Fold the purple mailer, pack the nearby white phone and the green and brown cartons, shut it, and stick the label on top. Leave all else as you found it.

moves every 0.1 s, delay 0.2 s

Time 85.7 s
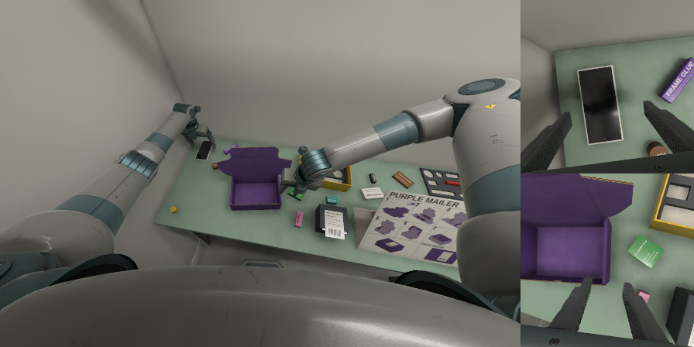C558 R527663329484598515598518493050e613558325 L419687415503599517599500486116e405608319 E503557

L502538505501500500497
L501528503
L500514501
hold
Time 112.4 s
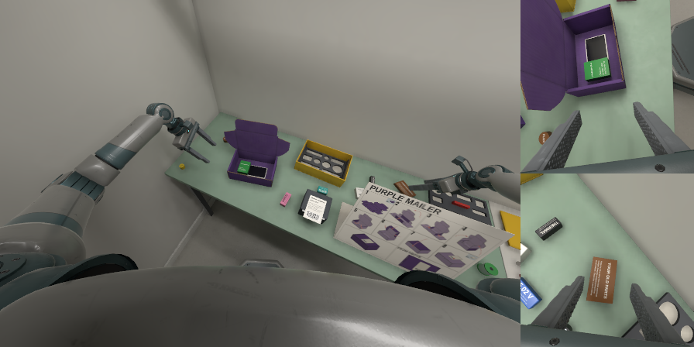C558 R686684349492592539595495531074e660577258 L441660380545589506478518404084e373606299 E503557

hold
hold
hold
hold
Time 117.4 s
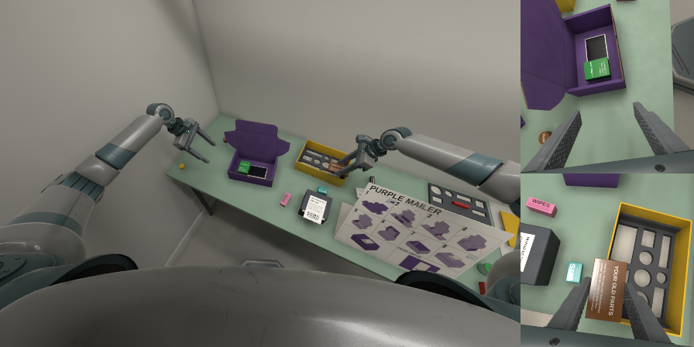C558 R588670365466593516535497594053e649581282 L441660380545589506478518404084e373606299 E503557

R430503508
R430503507
R430504507501500500500
R430504507
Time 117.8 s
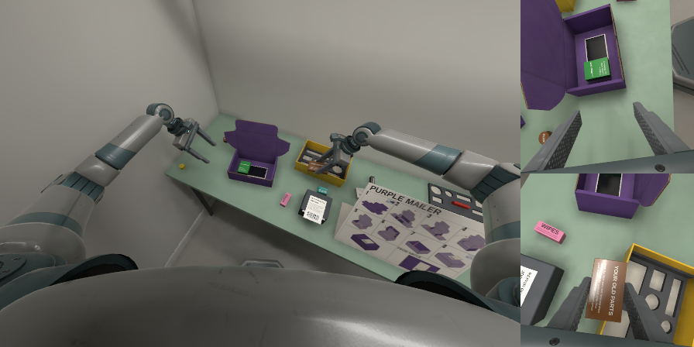C558 R565671368464593512523497597053e639586294 L441661380545589506478518404084e373606299 E503557

R430504507e455514535
R430504508
R430503508
R430503508
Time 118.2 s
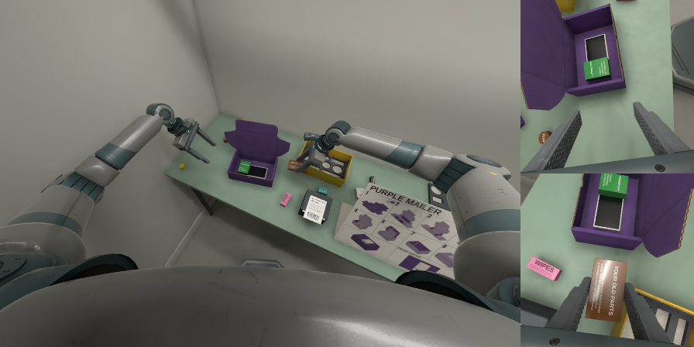C558 R541673370464593512523496597053e626592305 L441661380545589506478518404084e373606299 E503557

R430503507
R430503507
R434503507e442507524
R454502504
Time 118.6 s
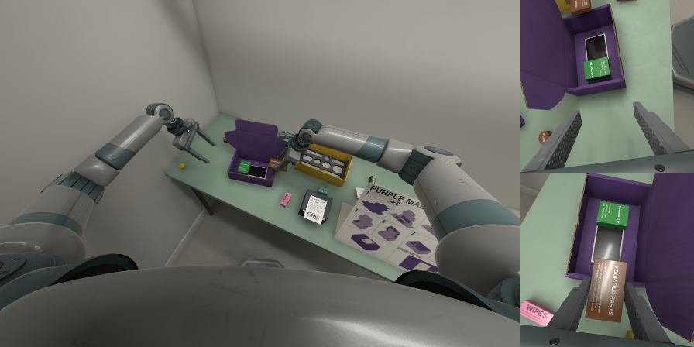C558 R518674373464593512523496597053e609596315 L441660380545589506478518404084e373606299 E503557

R476500502
hold
hold
hold
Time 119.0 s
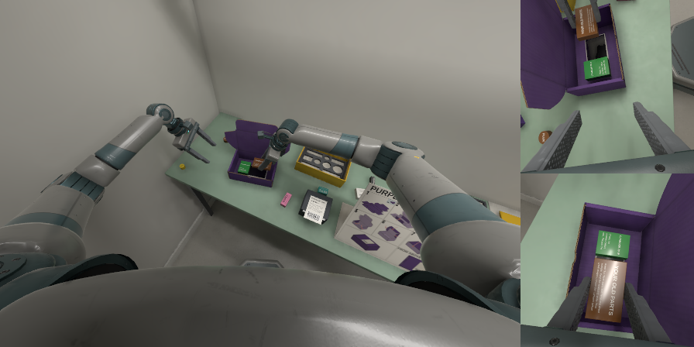C558 R500676375465593512523496597053e595598321 L441661380545589506478518404084e374606298 E503557

hold
hold
hold
R502499499
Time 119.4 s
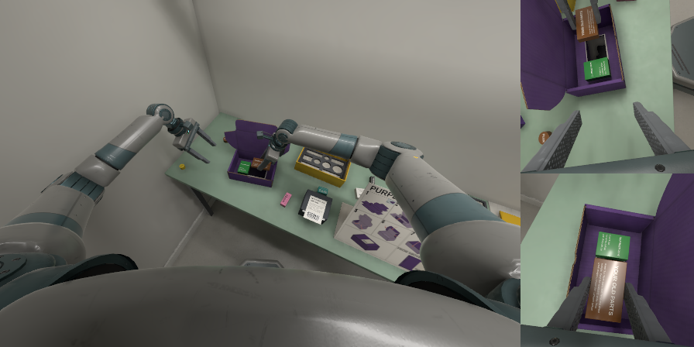C558 R500676375464593512523496597053e594598321 L441661380545589506478518404084e373606299 E503557

hold
hold
R502516500
R503532501499501500500
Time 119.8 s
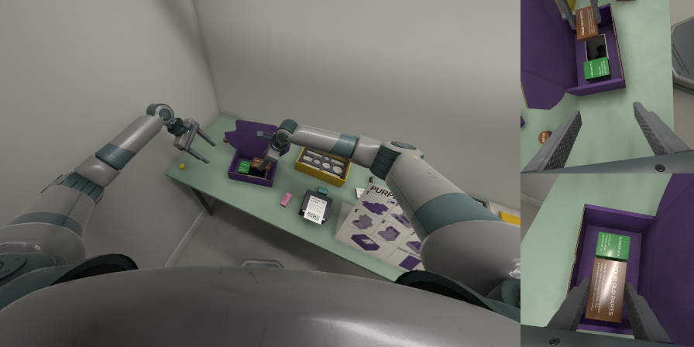C558 R500676375464593512523496597053e595598321 L441661380545589506478518404084e374606298 E503557

R503546502
R504547503
R503539502501501500500
R503527501
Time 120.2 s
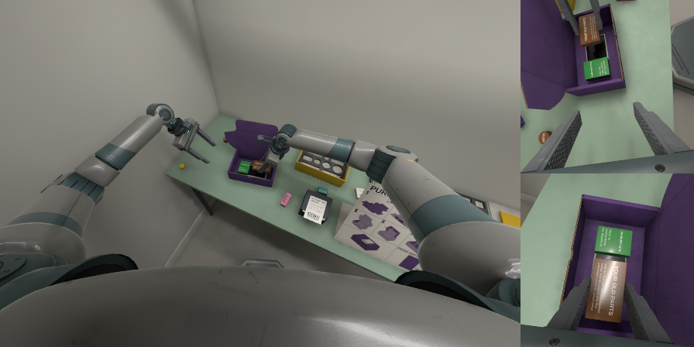C558 R501684376464593511523497597053e592602319 L441661380545589506478518404084e374606299 E503557

R501514500
R501506499500500500513
hold
hold
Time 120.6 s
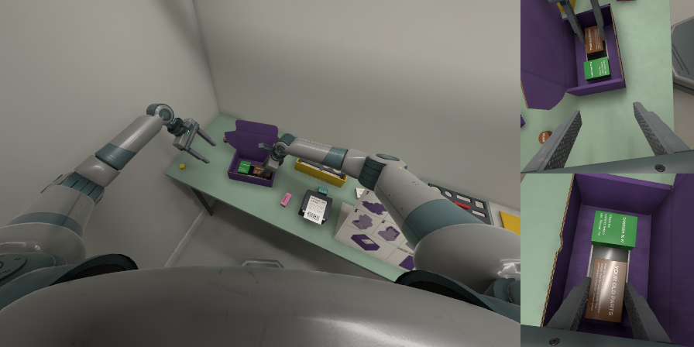C558 R501695377465593512524497597053e589607317 L441661380545589506478518404084e374606298 E503557

hold
R501495499 L502496500
R500481498 L506483510497501498500
R500465497 L511469521494501497500
